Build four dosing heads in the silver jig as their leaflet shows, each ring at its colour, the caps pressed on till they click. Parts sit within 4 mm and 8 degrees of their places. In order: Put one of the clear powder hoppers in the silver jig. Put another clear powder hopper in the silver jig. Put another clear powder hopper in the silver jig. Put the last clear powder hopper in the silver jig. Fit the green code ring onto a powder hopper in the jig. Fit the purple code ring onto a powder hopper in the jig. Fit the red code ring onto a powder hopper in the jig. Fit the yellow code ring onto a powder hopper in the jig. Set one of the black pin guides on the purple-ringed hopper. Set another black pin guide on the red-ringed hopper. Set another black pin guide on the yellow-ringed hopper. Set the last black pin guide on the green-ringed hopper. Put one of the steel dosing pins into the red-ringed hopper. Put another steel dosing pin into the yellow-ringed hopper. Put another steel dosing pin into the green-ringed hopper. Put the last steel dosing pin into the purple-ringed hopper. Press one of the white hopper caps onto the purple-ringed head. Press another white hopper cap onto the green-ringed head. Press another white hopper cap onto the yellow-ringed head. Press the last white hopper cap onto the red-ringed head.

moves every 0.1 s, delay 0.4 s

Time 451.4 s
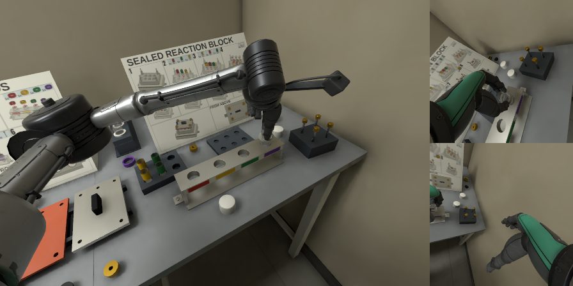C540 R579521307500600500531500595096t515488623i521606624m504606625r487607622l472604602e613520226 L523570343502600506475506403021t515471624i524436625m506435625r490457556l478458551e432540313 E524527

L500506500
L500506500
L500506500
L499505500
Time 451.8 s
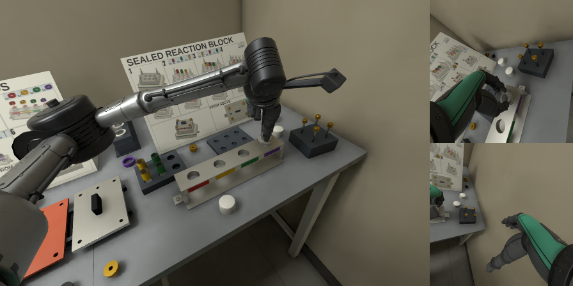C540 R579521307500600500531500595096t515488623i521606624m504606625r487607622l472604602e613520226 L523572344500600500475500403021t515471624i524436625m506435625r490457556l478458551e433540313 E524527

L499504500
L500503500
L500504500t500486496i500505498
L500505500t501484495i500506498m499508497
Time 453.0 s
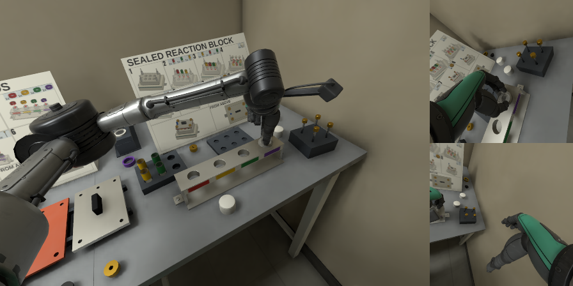C540 R579521307500600500531500595096t515488623i521606624m504606625r487607622l472604602e613520226 L523575344500600501475501403020t515470624i524437625m505435625r490457556l478458551e433542313 E524527

L500500500499500501500t500493498i499503499m500504499
Lt500501500i500499500m500499500
Li500499500
Lt500501500i500498500m500498500
Lt500501500i500498500m500498500
Lt500503500i500496500m500496500
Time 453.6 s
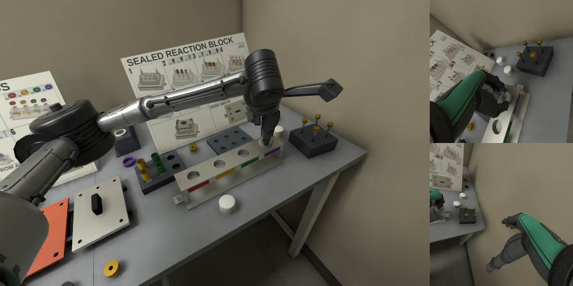C540 R579521307500600500531500595096t515488623i521606624m504606625r487607622l472604602e613520226 L523575344500600501475501403020t515471624i524437625m505435625r490457556l478458551e433542313 E524527

Lt500506500i500494500m500494500r500501502l501502503
Li500494500m501495500r500502506l500501503
Lr500501504l500501504
Ll500501502
Lr500500502l501502504
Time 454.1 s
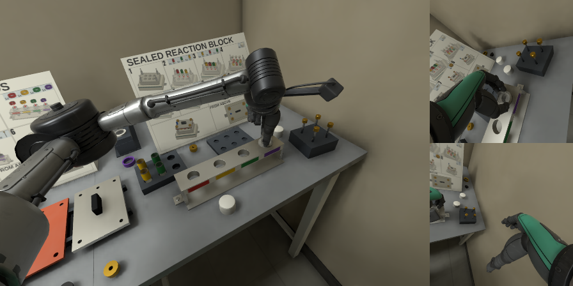C540 R579521307500600500531500595096t515488623i521606624m504606625r487607622l472604602e613520226 L523575344499600500475500403028t515475624i524432625m505431625r490457556l478458551e433542313 E524527

hold
L500497500r500500502l501501504
L499493500r500500502l500500502
L500486500r500500502
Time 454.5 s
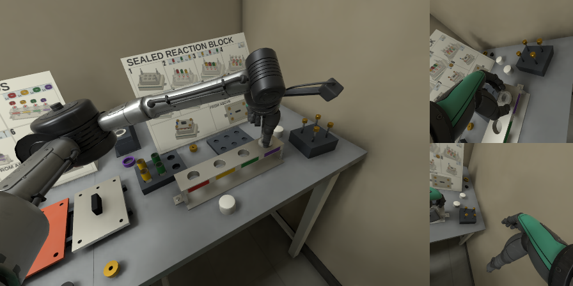C540 R579521307500600500531500595096t515488623i521606624m504606625r487607622l472604602e613520226 L523575344499600500475500403037t515479624i524428625m506427625r490459561l478460555e433542313 E524527

L500482500r500500502
L493480500
L481481500500499500500r500501501
L466482501500498500500
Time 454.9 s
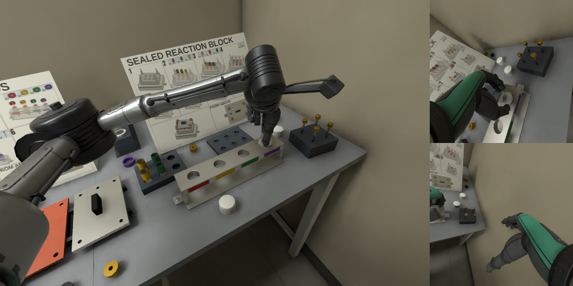C540 R579521307500600500531500595096t515488623i521606624m504606625r487607622l472604602e613520226 L523574344499600500475500403037t515479624i524427625m506427625r490459564l478461559e433541313 E524527

L454484501500497500500
L447487501500497500500e455494486
L446488500500497500500e453493482
L445489501499497500500e454494478
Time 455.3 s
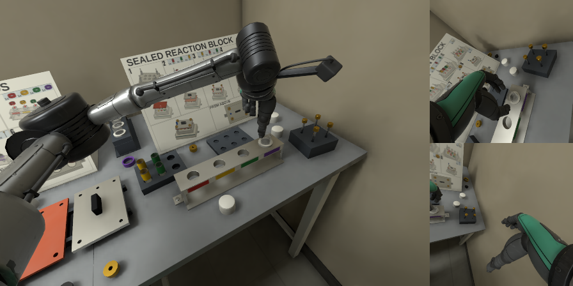C540 R579521307500600500531500595096t515488623i521606624m504606625r487607622l472604602e613520226 L518566344500600501476500403037t515479624i524427625m506427625r490460566l478461559e431539313 E524527

L445489502499496500500e454495474
L445491503499496500500
L445492503500497501500
L445494503500497501500
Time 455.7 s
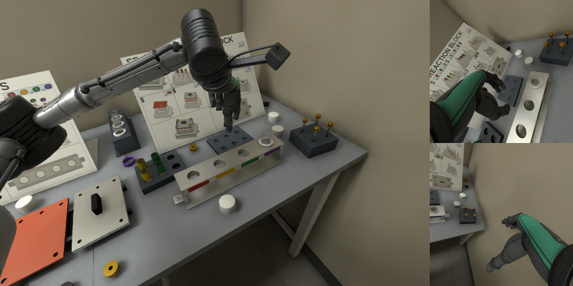C540 R579521307500600500531500595096t515488623i521606624m504606625r487607622l472604602e613520226 L498561344500600501480501402037t515479624i524427625m506427625r490460566l478461559e414537308 E524527

L445495504499497500500
L445495505499497500500
L444496506500497500500
L445497507500496501500
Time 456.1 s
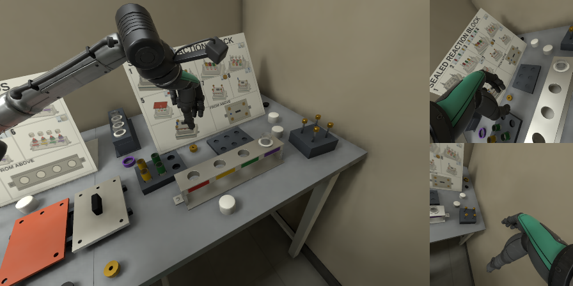C540 R579521307500600500531500595096t515488623i521606624m504606625r487607622l472604602e613520226 L476558345500600501484501401037t515479624i524427625m506427625r490460566l478461559e396535296 E524527

L445497510500496501500
L447498515500497500500
L448499519500497500500
L451499525500497500500
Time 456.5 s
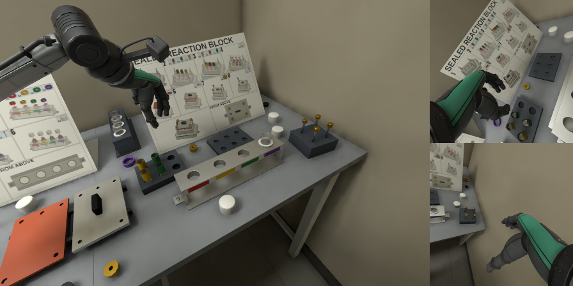C540 R579521307500600500531500595096t515488623i521606624m504606625r487607622l472604602e613520226 L453556347500600500489500401037t515479624i524427625m506427625r490460566l478461559e383533280 E524527

L454500530500496500500
L458501535500496500500
L461501539500497501500
L465501543500497501500
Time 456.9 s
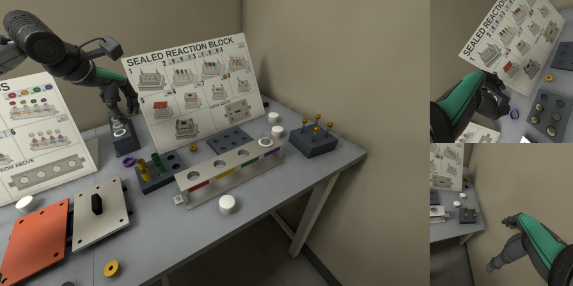C540 R579521307500600500531500595096t515488623i521606624m504606625r487607622l472604602e613520226 L432555353500600500493500400037t515479624i524427625m506427625r490460566l478461559e377531268 E524527

L468503545500497501500
L471507545501496500500
L472511544501496500500
L477517537501497501500
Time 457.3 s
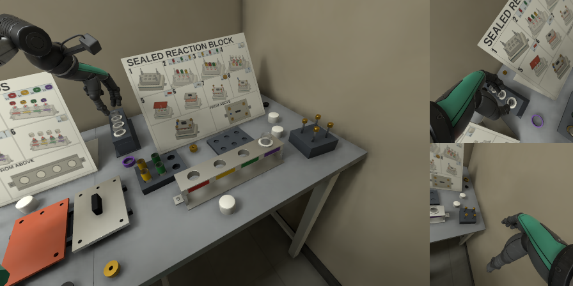C540 R579521307500600500531500595096t515488623i521606624m504606625r487607622l472604602e613520226 L415555367500600499498499400037t515479624i524427625m506427625r490460566l478461559e377531269 E524527

L483522529501497501500e511503517
L490522518501497501500
L495517509
L499512502501498501500
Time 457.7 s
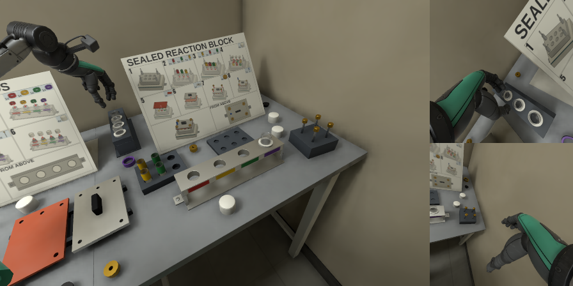C540 R579521307500600500531500595096t515488623i521606624m504606625r487607622l472604602e613520226 L402559384500600499502499400037t515479624i524427625m506427625r490460566l478461559e383534281 E524527

hold
L501500500500500500500
hold
hold
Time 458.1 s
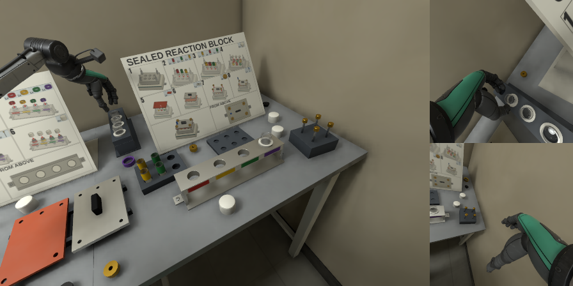C540 R579521307500600500531500595096t515488623i521606624m504606625r487607622l472604602e613520226 L398567391500600499505499400037t515479624i524427625m506427625r490460566l478461559e387535285 E524527

L501502500
L501505499
L501510499
L501514499
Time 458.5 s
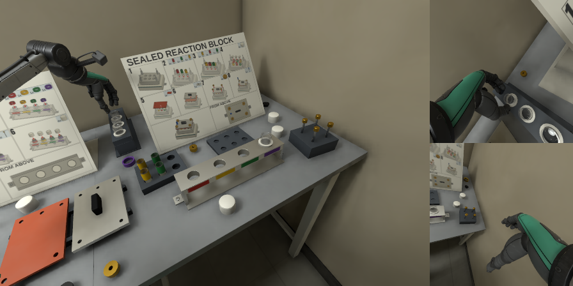C540 R579521307500600500531500595096t515488623i521606624m504606625r487607622l472604602e613520226 L398567391499600499506499400037t515479624i524427625m506427625r490460566l478461559e386535285 E524527

L500516500
L500513500
L500508499
hold
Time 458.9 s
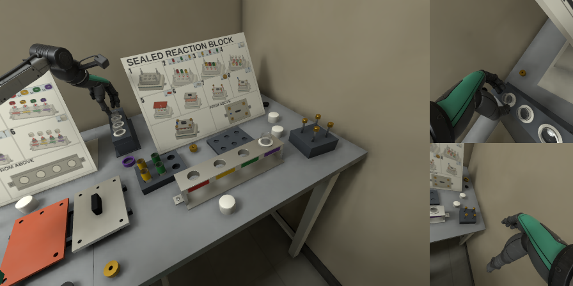C540 R579521307500600500531500595096t515488623i521606624m504606625r487607622l472604602e613520226 L399570391499600499506499400037t515479624i524427625m506427625r490460566l478461559e386535285 E524527

hold
L500499500t500498500i500501500m500502500
Lt500493500i500507500m500508500
Lt500489500i500510500m500511500
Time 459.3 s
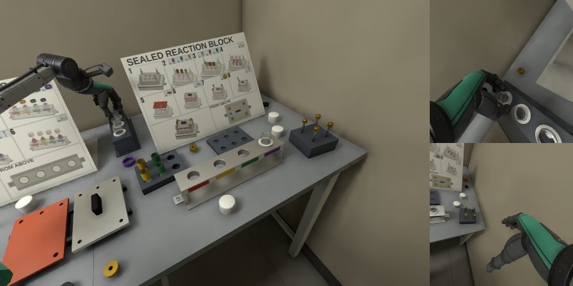C540 R579521307500600500531500595096t515488623i521606624m504606625r487607622l472604602e613520226 L399575391499600499506499400037t515479624i524427625m506427625r490460566l478461559e386536284 E524527

Lt500490500i500510500m500511500
Lt500499500i499499500m500500499
Lt501492497i499500499m500503497r500500498l501500498
Lt502484495i499504498m499506496r500500497
Lt502483495i499507498m499508497r500500497l501499497
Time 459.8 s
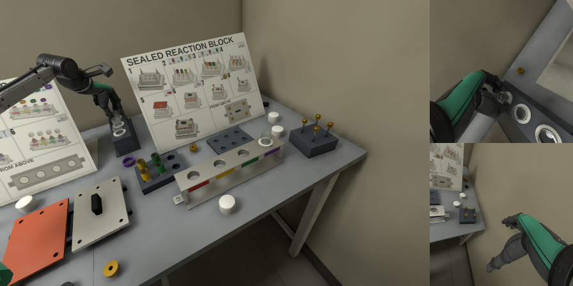C540 R579521307500600500531500595096t515488623i521606624m504606625r487607622l472604602e613520226 L399575391499600499506499400023t515472624i524435625m506434626r490460566l478461559e386536284 E524527

Lt501484495i499509498m500510497r500500497
Lt500490498i499506499m500508498r500500497l501499498
Lr500500497l500500498
Lt500490497r500500497l500500498
